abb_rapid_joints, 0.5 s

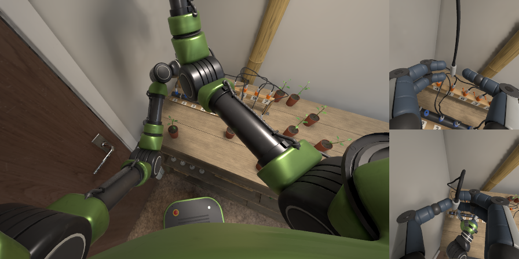R joints -24 79 82 4 -101 115, 752 -4 1485, 72 -28 -64, -32 -95 5, 5, tips 0 -11 127, 12 10 131, -12 12 131. L joints -18 32 93 55 -55 65, 770 -87 1185, 90 -35 -24, -31 -93 20, 27, tips 0 23 129, 12 -22 131, -12 -21 130. Torso joints 620. Base. Camera 103 -8 1610, 50 -7 -86, -13 -99 0
T_ROB_R: MoveAbsJ [-23.6,78.5,81.6,3.5,-101.2,114.7], vmax, fine, tool0;
T_ROB_R: g_MoveTo 5.2;
T_ROB_R: Set_thumb [0.0,-11.1,127.1];
T_ROB_R: Set_index [11.5,10.4,131.1];
T_ROB_R: Set_middle [-11.5,11.9,131.2];
T_ROB_L: MoveAbsJ [-17.9,31.6,93.1,55.5,-54.9,64.8], vmax, fine, tool0;
T_ROB_L: g_MoveTo 26.8;
T_ROB_L: Set_thumb [0.0,22.6,129.4];
T_ROB_L: Set_index [11.5,-21.6,130.8];
T_ROB_L: Set_middle [-11.5,-21.2,130.4];
Set_torso [620.3];
Set_base [0.0,0.0,0.0];

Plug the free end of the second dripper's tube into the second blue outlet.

T_ROB_R: MoveAbsJ [-23.6,78.5,81.7,3.5,-101.3,114.7], vmax, fine, tool0;
T_ROB_R: g_MoveTo 0.0;
T_ROB_R: Set_thumb [0.0,-7.8,125.7];
T_ROB_R: Set_index [11.5,8.2,129.8];
T_ROB_R: Set_middle [-11.5,6.9,129.0];
T_ROB_L: MoveAbsJ [-18.0,33.6,87.0,59.7,-51.1,59.3], vmax, fine, tool0;
T_ROB_L: g_MoveTo 27.0;
T_ROB_L: Set_thumb [0.0,22.6,129.3];
T_ROB_L: Set_index [11.5,-22.0,130.8];
T_ROB_L: Set_middle [-11.5,-20.6,131.0];
